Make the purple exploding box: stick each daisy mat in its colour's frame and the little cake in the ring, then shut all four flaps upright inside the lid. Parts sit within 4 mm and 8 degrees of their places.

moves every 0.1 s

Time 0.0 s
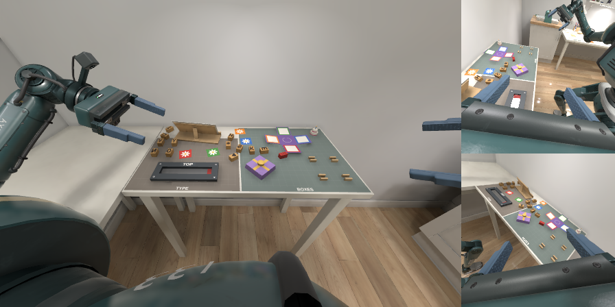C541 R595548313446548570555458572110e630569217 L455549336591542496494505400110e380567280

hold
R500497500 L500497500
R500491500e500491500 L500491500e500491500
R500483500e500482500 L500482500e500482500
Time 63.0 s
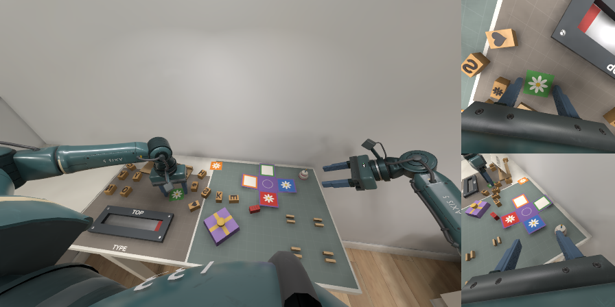C541 R584604344430562537546500589070e614584251 L449628341499600499401499485061e388553302

L500507500
L500508500500500501500
L498505500500500502500
L495506499499500503500
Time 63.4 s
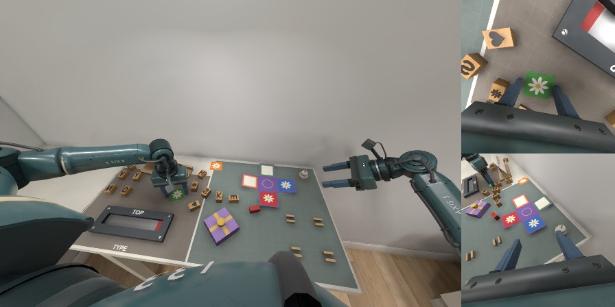C541 R584604344430561537546500589070e614584251 L449629341498600500401498485061e388554303

L493506499499500504500
L492507499
L491507498499500504500
L489506498
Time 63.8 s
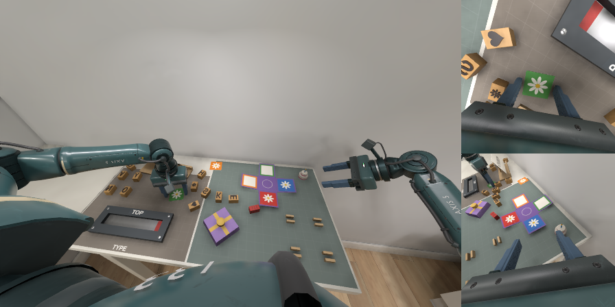C541 R584604344430561537546500589070e614584251 L448629341497600500401497485063e388554303

L491503498500499501500
L495499499500499499500
L499496500500500499500
L501494500
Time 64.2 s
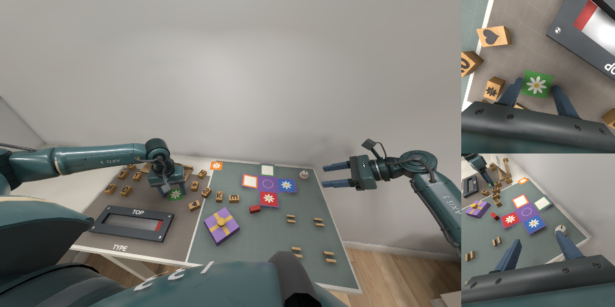C541 R584604344430562537546500589070e614584251 L447628341499600500401499484061e387553301

hold
L500499500500500500500
hold
hold
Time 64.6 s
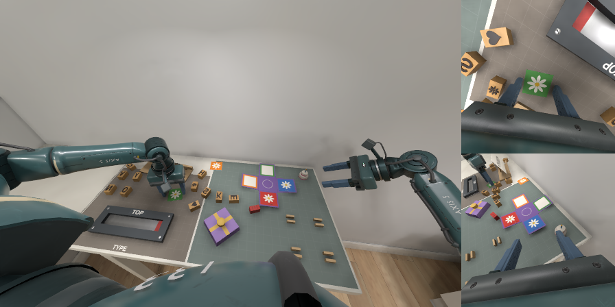C541 R584604344430562537546500589070e614584251 L447627340499600500401499485061e387552300

L501502500
L502505501
L502509500
L501511500
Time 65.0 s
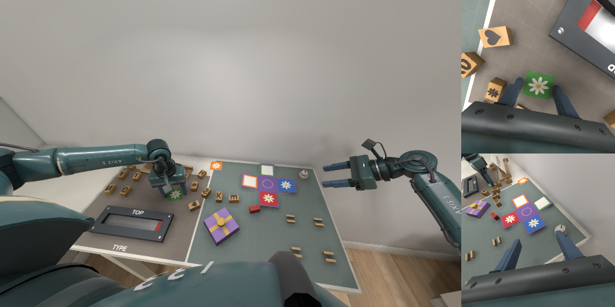C541 R584604344430562537546500589070e614584251 L447629341499600500401499485061e387553301

L500508500
hold
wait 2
L500506500
L500505500500500500497
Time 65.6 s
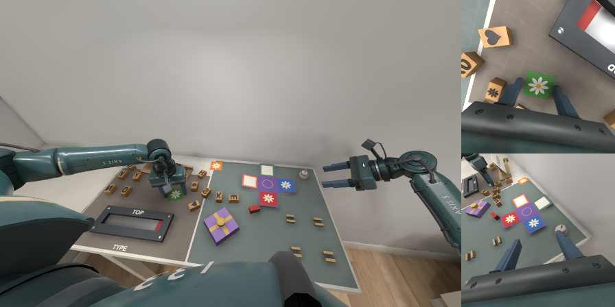C541 R584604344430561537546500589070e614584251 L447629341499600500401499485061e387553302

L500504500
hold
hold
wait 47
L500502500
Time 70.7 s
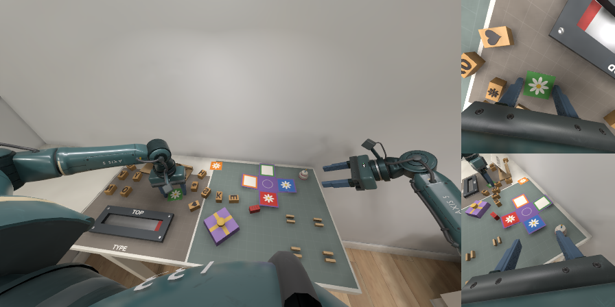C541 R584604344430561537546500589070e614584251 L447629341499600500401499485059e387553301

L500500500
L499498500500500500497
L499496500
L500492500
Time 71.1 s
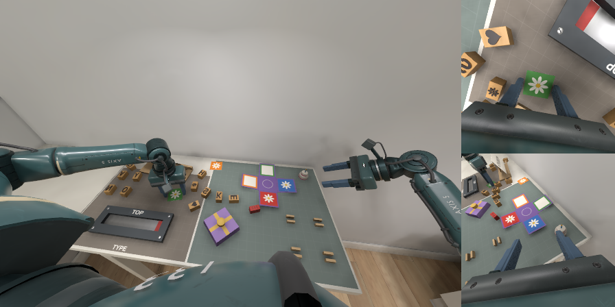C541 R584604344430562537546500589070e614584251 L447628341499600500401499485058e387553301

L500491500
L500494500
hold
L500500500500500500497
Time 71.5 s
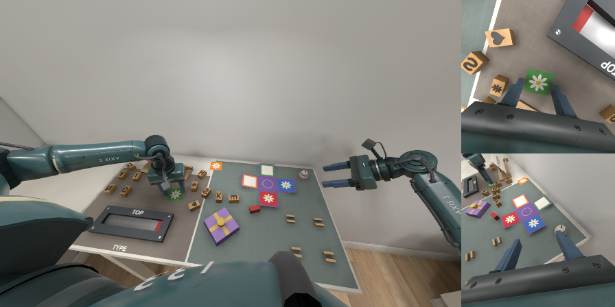C541 R584604344430562537546500589070e614584251 L447626341499600500401499485056e387552301

hold
L500500500500500500497
hold
L500500500500500500497
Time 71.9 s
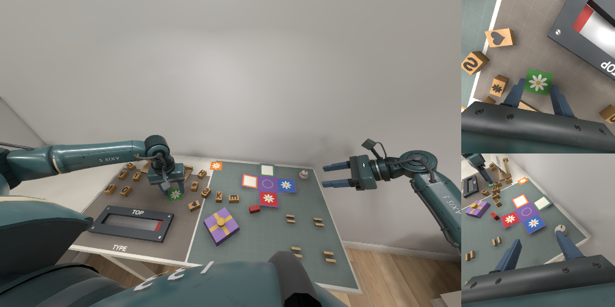C541 R584604344430562537546500589070e614584251 L447626341499600500401499485050e387552301

hold
hold
L500503500
L500506500500500500514
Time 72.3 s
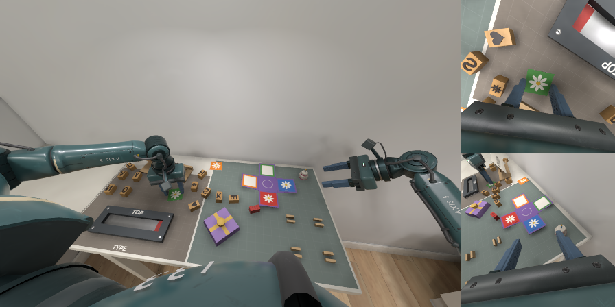C541 R584604344430562537546500589070e614584251 L447626341499600500401499485047e387552301

hold
hold
hold
L500501500
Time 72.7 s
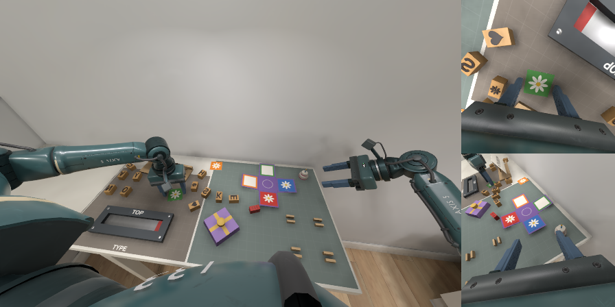C541 R584604344430562537546500589070e614584251 L447627341499600500401499485061e387553301

L500503500
L500505500500500501500
L500507500
L500507500500500501500
